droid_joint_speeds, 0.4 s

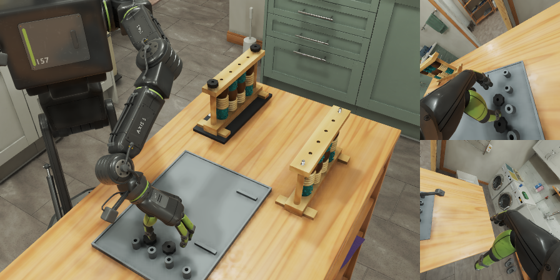R joints 91 33 -55 87 -121 100 -138, 580 -181 341, 0 0 -100, 100 0 0, 96, tips 15 -12 123, 21 106 124, 4 106 125, -13 107 122, -28 104 102. L joints 92 4 -119 50 75 -80 111, 648 141 60, 0 0 -100, -50 -87 0, 59, tips 15 -9 125, 23 -84 125, 7 -84 126, -10 -40 66, -22 -39 59. Torso joints 454. Base. Camera 1302 27 938, -71 24 -66, 34 94 -2

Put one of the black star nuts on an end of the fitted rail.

[0.00, 0.00, 0.00, 0.00, 0.00, 0.00, 0.00, 0.00, 0.000, 0.000, 0.000, 0.000, 0.000, 0.000, 0.000, 0.000, 0.000, 0.000, 0.000, 0.000, 0.000, 0.000, 0.000, -0.15, -0.05, -0.01, -0.13, -0.08, 0.08, 0.02, 0.51, 0.000, -0.010, 0.000, 0.000, 0.009, 0.000, 0.000, 0.009, 0.000, 0.000, 0.000, 0.000, 0.000, 0.000, 0.000, 0.000, 0.000, 0.000, 0.000]
